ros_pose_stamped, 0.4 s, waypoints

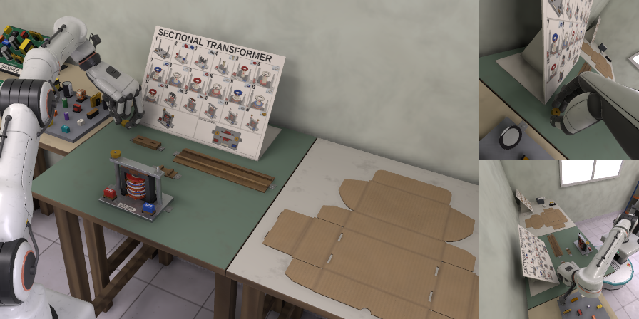R 767 142 30, 0 0 -100, 8 -100 0, 17, tips 22 45 177, 34 84 178, 9 83 178, -14 59 81, -31 59 73. Base. Camera -436 -604 899, 77 24 -58, 33 -94 5
pose: {position: {x: 0.7669, y: 0.1421, z: 0.0304}, orientation: {x: -0.999, y: -0.040, z: 0.000, w: 0.000}}
gripper: {position: 0.0166}
thumb: {thumb_x: 0.0215, thumb_y: 0.0453, thumb_z: 0.1768}
index: {index_x: 0.0336, index_y: 0.0837, index_z: 0.1777}
middle: {middle_x: 0.0087, middle_y: 0.0827, middle_z: 0.1780}
ring: {ring_x: -0.0143, ring_y: 0.0588, ring_z: 0.0811}
little: {little_x: -0.0307, little_y: 0.0588, little_z: 0.0734}
base: {forward: 0.0000, left: 0.0000, turn_left: 0.000}

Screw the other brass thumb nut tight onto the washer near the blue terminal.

pose: {position: {x: 0.7436, y: 0.1201, z: 0.0507}, orientation: {x: -0.987, y: -0.163, z: -0.002, w: 0.001}}
gripper: {position: 0.0020}
thumb: {thumb_x: 0.0224, thumb_y: 0.0584, thumb_z: 0.1735}
index: {index_x: 0.0327, index_y: 0.0785, index_z: 0.1762}
middle: {middle_x: 0.0082, middle_y: 0.0763, middle_z: 0.1759}
ring: {ring_x: -0.0142, ring_y: 0.0608, ring_z: 0.0795}
little: {little_x: -0.0306, little_y: 0.0597, little_z: 0.0717}
base: {forward: -0.0001, left: 0.0000, turn_left: 0.000}
